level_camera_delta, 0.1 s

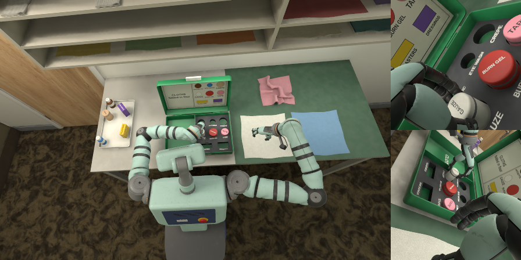R 267 1028 390, 0 100 0, -91 0 42, 48, tips 13 9 104, 18 69 106, 3 70 105. L -44 1145 480, 0 100 0, -31 0 -95, 30, tips 13 -17 104, 18 -59 105, 3 -59 106. Base. Camera 1209, -7 92 39, 100 7 0

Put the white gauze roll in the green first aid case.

R500500500500500500501t500500500i500500500m500500500 L500506500500500500485t501486497i499509498m501506498
